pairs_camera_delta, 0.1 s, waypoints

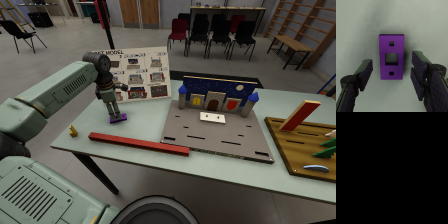R -257 1 638, 0 73 69, 33 65 -69, 57. Base. Camera 468, 0 -73 -69

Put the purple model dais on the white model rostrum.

position x=+0 y=+15 z=+14 rotation rx=+0.0 ry=-0.1 rz=+0.1 | base forward=+0 left=+1 turn_left=+0.0
